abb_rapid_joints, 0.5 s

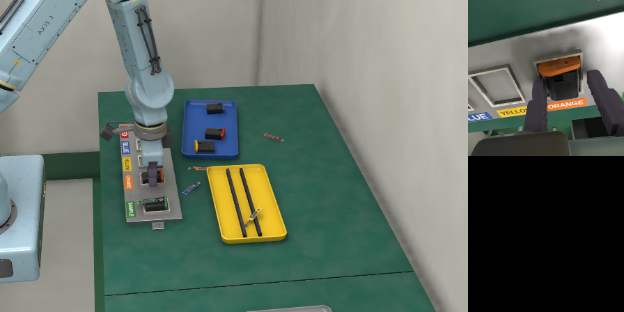R joints -28 38 -1 129 -4 15 23, 409 178 30, 0 -1 -100, 0 -100 1, 41. Torso joints 523. Camera 320 -1234 960, 16 83 -53, 99 -16 4
MoveAbsJ [-28.0,38.4,-0.9,128.6,-3.5,15.2,23.1], vmax, fine, tool0;
g_MoveTo 41.2;
Set_torso [523.4];

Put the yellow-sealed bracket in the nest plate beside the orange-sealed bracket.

MoveAbsJ [-30.6,37.1,-1.7,117.8,-6.3,29.4,21.6], vmax, fine, tool0;
